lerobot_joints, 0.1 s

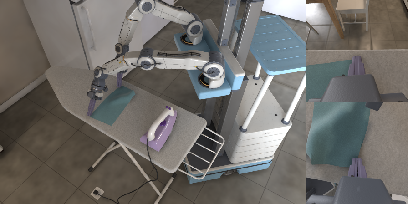R joints -5 50 106 57 17 -100, 757 -83 895, 21 27 -94, 78 -62 0, 0. L joints -20 83 39 -52 54 100, 948 111 895, 44 52 -74, 76 -64 0, 0. Torso joints 793. Camera 731 1100 2035, -10 -66 -75, -98 19 -3
{"right_j1.pos": -4.9, "right_j2.pos": 50.4, "right_j3.pos": 105.7, "right_j4.pos": 56.7, "right_j5.pos": 17.4, "right_j6.pos": -100.5, "right_grip.pos": 0, "left_j1.pos": -19.5, "left_j2.pos": 82.8, "left_j3.pos": 39.3, "left_j4.pos": -51.7, "left_j5.pos": 53.6, "left_j6.pos": 100.0, "left_grip.pos": 0, "t1.pos": 793.0}

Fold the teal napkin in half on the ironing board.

{"right_j1.pos": -6.1, "right_j2.pos": 50.0, "right_j3.pos": 107.1, "right_j4.pos": 59.3, "right_j5.pos": 16.6, "right_j6.pos": -102.1, "right_grip.pos": 6, "left_j1.pos": -19.4, "left_j2.pos": 83.1, "left_j3.pos": 39.1, "left_j4.pos": -51.5, "left_j5.pos": 53.6, "left_j6.pos": 99.8, "left_grip.pos": 0, "t1.pos": 792.7}
